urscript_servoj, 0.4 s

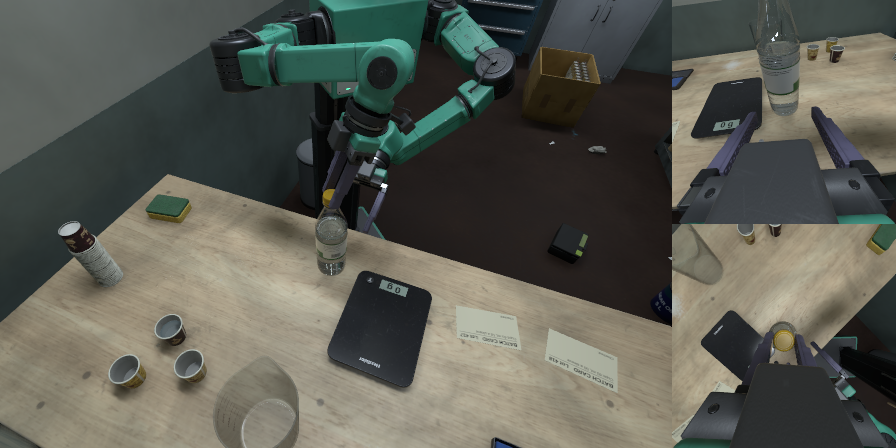R joints 103 48 -89 96 88 -116 142, 493 -283 258, -3 -34 -94, -99 11 0, 31. L joints 82 7 -124 99 -12 -44 112, 440 -221 108, 59 -69 -42, -76 -65 0, 80. Torso joints 795. Camera 909 -462 681, -61 27 -74, 40 92 1
servoj([1.7982, 0.8300, -1.5514, 1.6834, 1.5290, -2.0175, 2.4822]) # right
rq_move(157) # right
servoj([1.4373, 0.1220, -2.1656, 1.7346, -0.2130, -0.7634, 1.9539]) # left
rq_move(0) # left
set_torso([0.795])

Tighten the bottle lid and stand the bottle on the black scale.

servoj([1.8107, 0.8267, -1.5605, 1.6821, 1.5365, -2.0181, 2.4844]) # right
rq_move(176) # right
servoj([1.4353, 0.1230, -2.1665, 1.7352, -0.2168, -0.7642, 1.9549]) # left
set_torso([0.796])
